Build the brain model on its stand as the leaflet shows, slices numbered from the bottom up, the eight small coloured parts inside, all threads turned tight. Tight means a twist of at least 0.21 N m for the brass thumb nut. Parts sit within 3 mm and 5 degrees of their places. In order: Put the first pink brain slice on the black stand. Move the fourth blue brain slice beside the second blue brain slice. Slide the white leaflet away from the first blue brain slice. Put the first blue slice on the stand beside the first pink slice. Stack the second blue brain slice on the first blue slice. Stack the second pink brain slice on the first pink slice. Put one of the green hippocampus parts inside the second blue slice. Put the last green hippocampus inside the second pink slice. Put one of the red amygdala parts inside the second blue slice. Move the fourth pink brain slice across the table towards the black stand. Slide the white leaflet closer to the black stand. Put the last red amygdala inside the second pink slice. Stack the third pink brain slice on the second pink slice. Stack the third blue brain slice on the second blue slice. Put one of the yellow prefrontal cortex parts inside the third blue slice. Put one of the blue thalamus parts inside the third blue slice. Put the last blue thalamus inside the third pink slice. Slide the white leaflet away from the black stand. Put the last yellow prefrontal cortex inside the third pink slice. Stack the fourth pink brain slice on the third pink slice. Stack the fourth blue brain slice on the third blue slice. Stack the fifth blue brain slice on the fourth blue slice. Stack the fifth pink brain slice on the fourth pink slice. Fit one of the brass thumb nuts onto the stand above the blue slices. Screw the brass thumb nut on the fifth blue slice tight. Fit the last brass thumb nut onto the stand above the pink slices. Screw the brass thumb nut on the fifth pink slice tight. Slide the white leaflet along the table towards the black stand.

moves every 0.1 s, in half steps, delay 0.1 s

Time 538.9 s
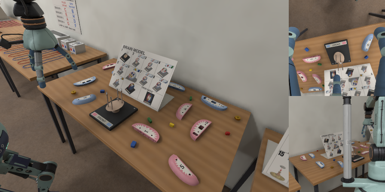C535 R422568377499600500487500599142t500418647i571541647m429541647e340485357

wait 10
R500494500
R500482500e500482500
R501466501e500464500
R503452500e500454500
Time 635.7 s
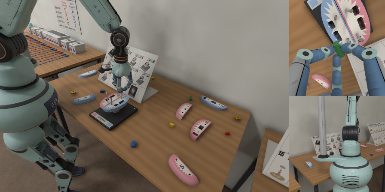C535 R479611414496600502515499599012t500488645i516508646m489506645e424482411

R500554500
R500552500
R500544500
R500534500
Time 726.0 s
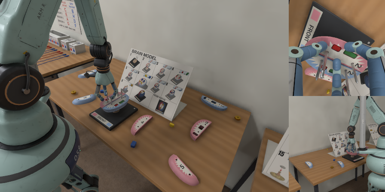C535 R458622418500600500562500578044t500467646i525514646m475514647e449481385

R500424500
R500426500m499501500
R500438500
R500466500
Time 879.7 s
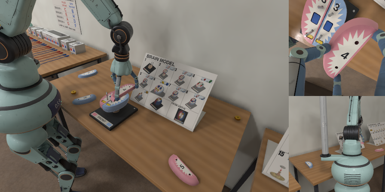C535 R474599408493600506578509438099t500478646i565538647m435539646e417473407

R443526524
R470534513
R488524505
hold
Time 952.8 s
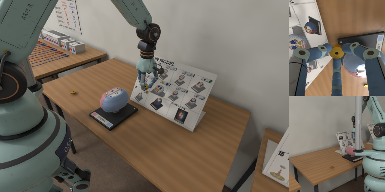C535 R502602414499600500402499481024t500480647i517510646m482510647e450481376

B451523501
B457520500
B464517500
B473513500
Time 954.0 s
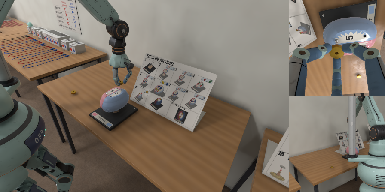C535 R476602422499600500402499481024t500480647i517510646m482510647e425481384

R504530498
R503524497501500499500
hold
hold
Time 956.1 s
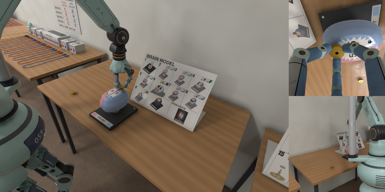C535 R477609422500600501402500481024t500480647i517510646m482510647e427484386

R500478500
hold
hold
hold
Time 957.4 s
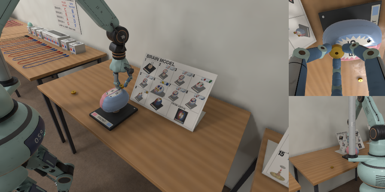C535 R477608422500600501402501481024t500480647i517510646m482510647e427484385

R500510500
R500508500
hold
hold
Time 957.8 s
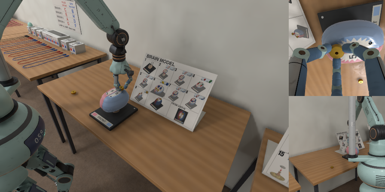C535 R477610422500600501402500481024t500480647i517510646m482510647e428485386

R500500500500544500500
R500500500501588501500t499520490i482488489m521483486
R501500501501606501500t499527485i473484481m530478477
R501500501501606501500t499527484
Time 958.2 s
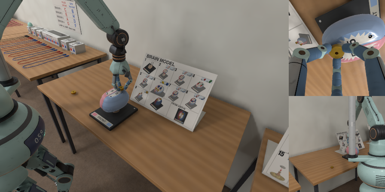C535 R477610422500600501403500523023t500480647i517509646m482510647e428485386

R501500501501606501500t499527484m530478476
R500498500501606501500t499526485
R500498500501608501500
R501500501501608501500
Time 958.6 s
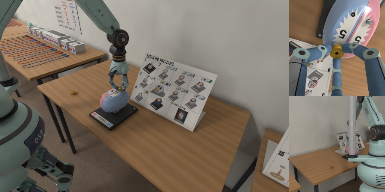C535 R477611422500600501448499585023t500481646i517509646m483510647e428485386

R501498501501608501500
R500498500501604501500
R500500500501606501500
R500500500501606501500
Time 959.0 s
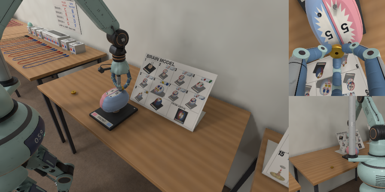C535 R477611422500600501515499599023t500481646i517509646m483510647e428485386

R500498500501608501500
R500498500501606501500
R500500500501606501500
R500500500501606501500
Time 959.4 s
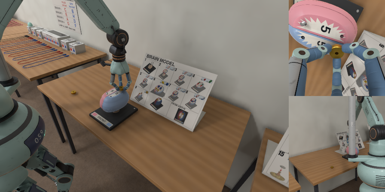C535 R477611422500600501587499550023t500481646i517509646m483510647e428485386

R500498500501606501500
R500498500501606501500
R500500500501606501500
R500498500503606500500
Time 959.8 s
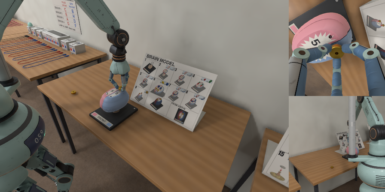C535 R477611422500600500598500482023t500481646i517509646m483510647e428485386

R500498500503606500500
R500500500501606501500
R500500500501606501500t499526485i473485482m529477477
R500498500501606501500
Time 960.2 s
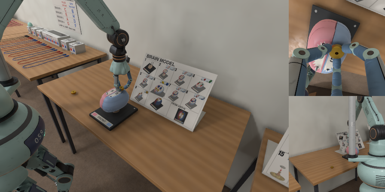C535 R477611422500600501556501417023t500481646i517509646m483510646e428485386

R500498500501606501500
R500500500500606500500
R499498501500606500500
R499498501501600501500
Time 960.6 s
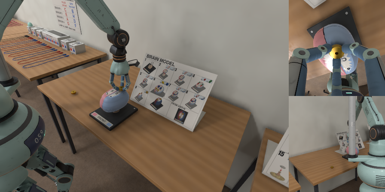C535 R477611422500600501481501402023t500481646i516510646m483510647e428485386

R500500500501562501500
R499498501500522500500
R499498501
hold
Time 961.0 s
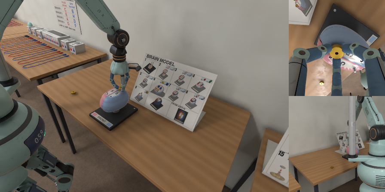C535 R477611422500600501437501422023t500481646i517510646m483510647e428485386

Rt499520490i480488488m523483484
Rt500507497i493496497m508493496
Rt500499500i501500500m499500500
Rt500497500i502501500m497501500
R500500500500490500500t500496500i503502500m496502500
R500502500499450499500
R500502500499406499500
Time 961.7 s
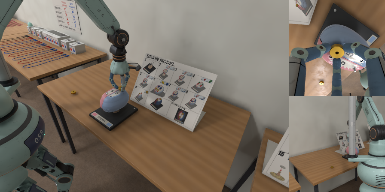C535 R477611422500600501440501420029t500477647i519511646m480511647e428485386

R500500500499388499500
R500500500500384500500t500499500i501500500
R500500500500382500500
R500500500499384499500
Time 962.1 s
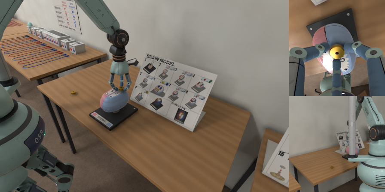C535 R477611422500600501513501401033t500475647i521512646m478512647e428485386

R500500500499382499500
R500500500499382499500
R500500500500382500500
R500500500500384500500
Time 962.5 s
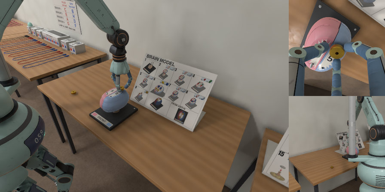C535 R477611422500600500585500447034t500475647i521512646m478512647e428485386

R500502500499384499500
R500502500499382499500
R500500500499382499500
R500500500499382499500
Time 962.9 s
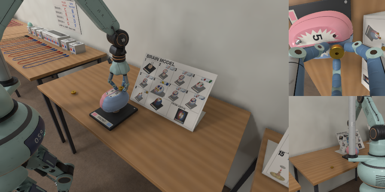C535 R477611422500600501595500532034t500475647i521512646m478512647e428485386

R500500500499382499500
R500500500499382499500
R500500500499382499500
R500500500499382499500
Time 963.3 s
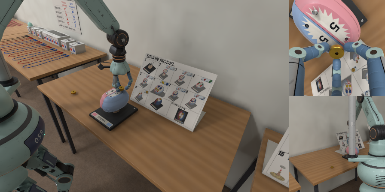C535 R477611422500600501536499593034t500475647i521512646m478512647e428485386

R500500500499382499500
R500500500499382499500
R500500500499384499500
R500500500499384499500
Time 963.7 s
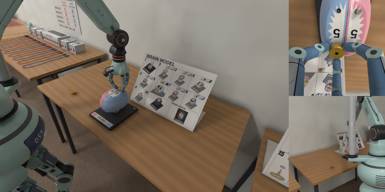C535 R477611422500600501451499587034t500475647i521512646m478512647e428485386

R500502500499382499500
R500502500499382499500
R500500500499382499500
R500500500499392499500
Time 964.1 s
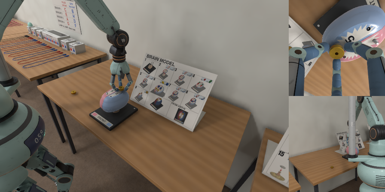C535 R477611422500600501401500517034t500475647i521512646m478512647e428485386

R500500500499432499500
hold
hold
hold
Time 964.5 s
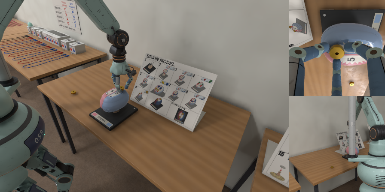C535 R477611422500600500406500465034t500475647i521512646m478512647e428485386

Rt500506500i496498501m505497500
hold
Rt500506500i496498500m505497500
Rt500501499i499499499
R500500500500502500500t500510495i487492493m513493493
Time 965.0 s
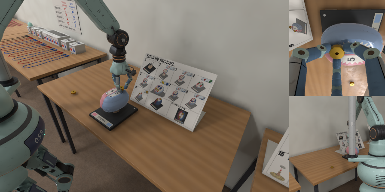C535 R477611422500600500406501466027t500479647i519511647m481510647e428485386

R500500500501510501500t500520490i476486485m524487485
R500500500501546501500t500526486i468482478m531482477
R500500500500586500500
R500498500500604500500
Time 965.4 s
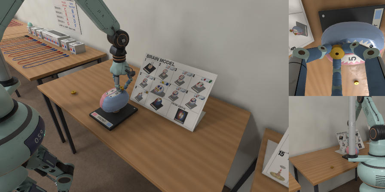C535 R477611422500600501402500481023t500481646i518509646m483510646e429485386

R500498500501608501500
R500498500501610501500
R500498500501610501500
R499498501501608501500
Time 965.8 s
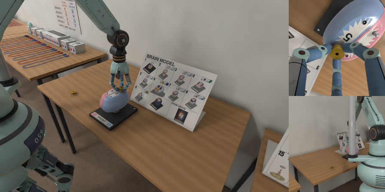C535 R477611422500600501418500557023t500481646i518509646m483510646e428485386

R499498501501610501500
R500498500501610501500
R500498500501610501500
R499498501501610501500
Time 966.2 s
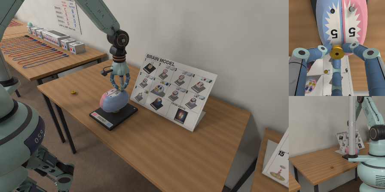C535 R477611422500600501495499600023t500481646i518509646m483510646e429485386

R499498501501608501500
R500498500501610501500
R500498500501610501500
R500498500503610500500
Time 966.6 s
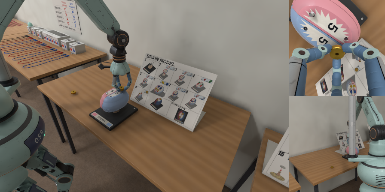C535 R477611422500600500569500572023t500481646i517509646m483509646e429485386

R500498500503608500500
R501498501501608501500i469484478
R501498501501610501500
R500498500500610500500
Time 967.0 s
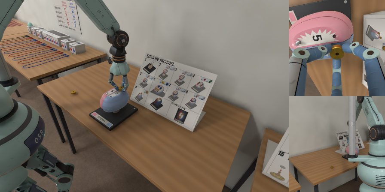C535 R477611422500600501600500499023t500481646i517510646m483509646e429485386

R500498500500610500500
R500498500501608501500
R500498500503608500500
R500498500501608501500
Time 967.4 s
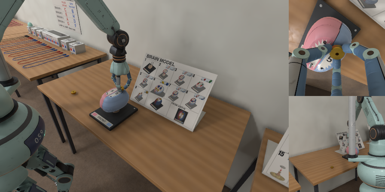C535 R477612422500600501568501426023t500481646i517510646m483509646e429485386

R500498500501610501500
R500498500500610500500
R500498500500610500500
R500498500501608501500
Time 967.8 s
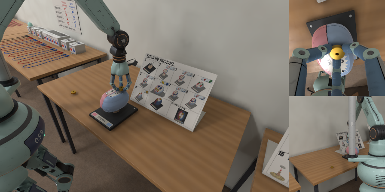C535 R477612422500600501492501400023t500481646i517510646m483509646e429485386

R500498500501600501500
R500498500500564500500
hold
R500498500500504500500
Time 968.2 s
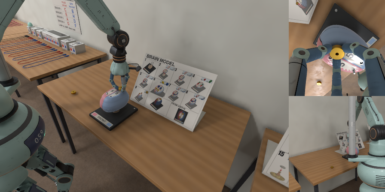C535 R477612422500600501439501421023t500481646i517510646m483509646e429485386

hold
Rt500518491i476488486m524486485
Rt500506497i491495496m509495496
R500498500500498500500t500499500i501500500m499500500
Rt500497500i503501500m497501500
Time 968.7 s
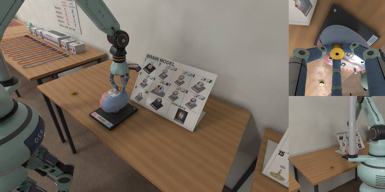C535 R477611422500600501438501422024t500480646i518510647m482510647e429485386

R500500500500490500500t500496500i503502500m497502500
R500500500499450499500
R500500500499408499500
R499500499499388499500t500499500m499501500
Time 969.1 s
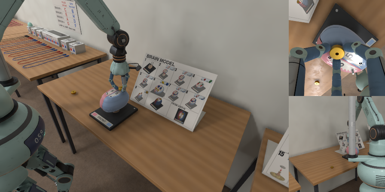C535 R477611422500600501452501412031t500476646i521512647m479511647e429485386

R499500499500384500500t500499500i501500500
R500500500500382500500
R501500501499382499500
R500500500499382499500
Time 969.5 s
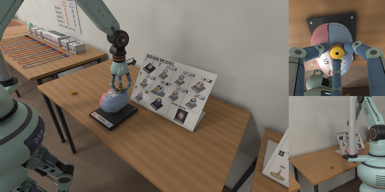C535 R477611422500600501534501406033t500475646i522512647m478512647e429485386

R500500500499382499500i500501500
R500500500499384499500
R500500500500384500500
R500500500500382500500
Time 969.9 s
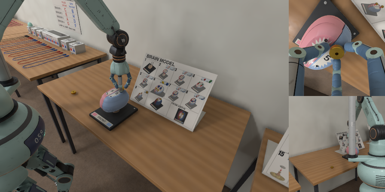C535 R477611422500600501594500467034t500475646i522513647m478512647e428485386

R500500500499380499500
R500500500499384499500
R500500500499382499500
R500500500499382499500
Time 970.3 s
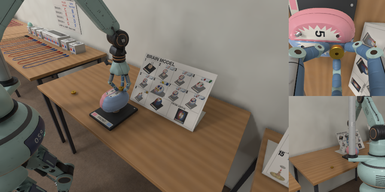C535 R477611422500600501586499551034t500475646i522513647m478512647e428485386

R500500500499382499500
R500500500499382499500
R500500500499382499500
R500500500499382499500
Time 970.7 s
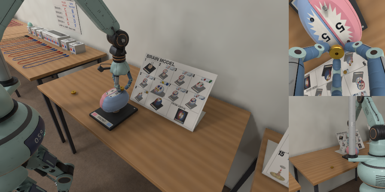C535 R477611422500600501515499599034t500475646i522513647m478512647e428485386

R500500500499382499500
R500500500499384499500
R500500500499382499500
R500500500499382499500
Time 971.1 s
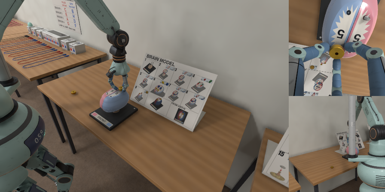C535 R477611422500600501433499574034t500475646i522513647m478512647e428485386

R500500500499384499500
R500500500499382499500
R500500500499390499500
R500500500500430500500
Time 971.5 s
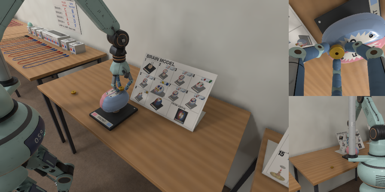C535 R477611422500600501401500485034t500475646i522513647m478512647e429485386

hold
hold
hold
Rt500504500i496497500m505497500
hold
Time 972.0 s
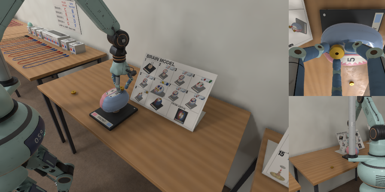C535 R477611422500600501406500466034t500475646i522513647m478512647e429485386

Rt500504500i496497500
Ri495497500m501500500
R500500500500502500500t500505498i493496496m508496496
R500500500500510500500t500514493i481489489m520489489
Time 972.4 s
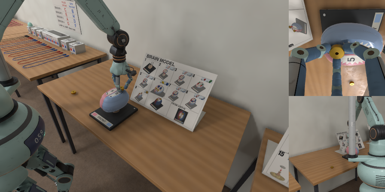C535 R477611422500600501406500466027t500478647i518511648m481511647e429485386

R500500500500546500500t500518491i477487485m524486485
R500500500500586500500i478488487
R500498500501606501500t500518491i477488485m523485485
R500498500501608501500t500520490i474486483m525484483
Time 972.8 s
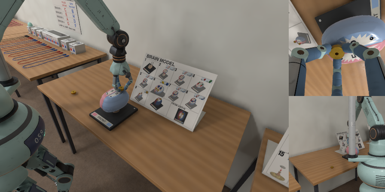C535 R477612422500600501402500519023t500480646i518509646m484510646e429485386

R500498500501610501500t500522488i471485480m528482480
R500498500501610501500t500523487i470484479m529481478
R500498500501610501500
R500498500501610501500m529481479
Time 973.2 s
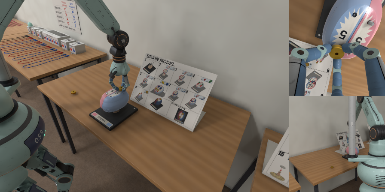C535 R477612422500600501439499579023t500480645i517509646m484510646e429485386

R500498500501608501500
R500498500501610501500
R500498500500610503500
R500498500500610503500
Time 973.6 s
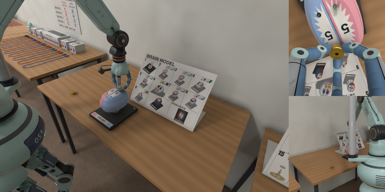C535 R477612422500600501525499597023t500480645i517509646m484510646e429485386

R500498500501610501500
R500498500501608501500
R500498500501608501500i470486480m528480479
R500498500501610501500
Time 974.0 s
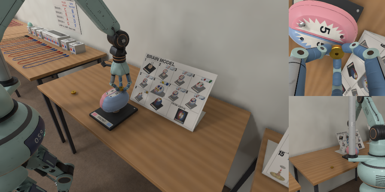C535 R477612422500600501582500557023t500480645i517509646m484510646e429485386

R500498500501610501500
R500498500501610501500
R500498500500610500500
R500498500500608500500
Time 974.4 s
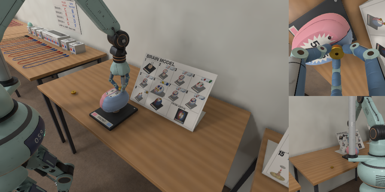C535 R477612422500600501597500478023t500480645i516511646m483508646e429485386

R500498500503610500500i472483480
R500498500503610500500
R500498500501608501500
R499498501501610501500i472482480m530483479
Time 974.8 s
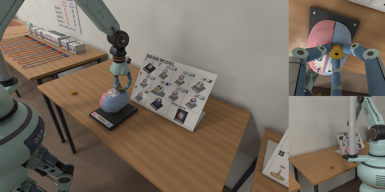C535 R477612422500600501551501414023t500480645i516511646m482508646e429485386

R499498501501610501500
R500498500500608500500
R500498500500610500500
R500498500501604501500
